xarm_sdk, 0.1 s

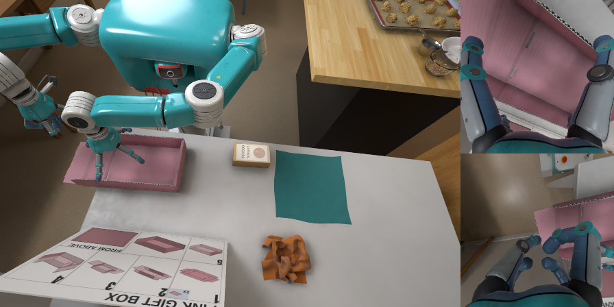R 393 -289 890, 0 1 -100, 81 59 0, 6, tips 0 0 123, 19 0 91, 0 19 91, -19 0 91. L 444 -106 841, 3 -2 -100, -99 16 -4, 126, tips 0 93 110, 91 0 111, 0 -92 112, -92 0 111. Base. Camera 726 267 1488, -47 -1 -88, -12 99 5
right.set_servo_cartesian([393.3, -288.6, 889.6, 179.9, -0.4, 126.4])
right.set_gripper_position(38)
right.move_thumb(0.0, 0.1, 123.2)
right.move_index(19.2, 0.0, 91.0)
right.move_middle(0.0, 19.2, 91.1)
right.move_ring(-19.2, 0.0, 91.0)
left.set_servo_cartesian([443.8, -106.1, 841.3, -178.0, -0.9, -99.3])
left.set_gripper_position(850)
left.move_thumb(0.0, 92.7, 109.6)
left.move_index(91.4, 0.0, 111.3)
left.move_middle(0.0, -92.3, 112.0)
left.move_ring(-91.8, 0.0, 110.8)
base.move(0.0, 0.0, 0.0)

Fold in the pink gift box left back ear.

right.set_servo_cartesian([385.8, -279.8, 888.2, 179.9, -0.4, 133.9])
right.set_gripper_position(40)
right.move_thumb(0.0, 0.2, 123.0)
right.move_index(19.3, 0.0, 90.9)
right.move_middle(0.0, 19.3, 91.0)
right.move_ring(-19.3, 0.0, 90.9)
left.set_servo_cartesian([442.4, -91.9, 841.4, -177.2, -2.2, -106.3])
left.move_thumb(0.0, 84.5, 115.4)
left.move_index(80.9, 0.0, 118.0)
left.move_middle(0.0, -93.0, 109.6)
left.move_ring(-80.5, 0.0, 118.6)
base.move(0.2, 0.0, 0.0)
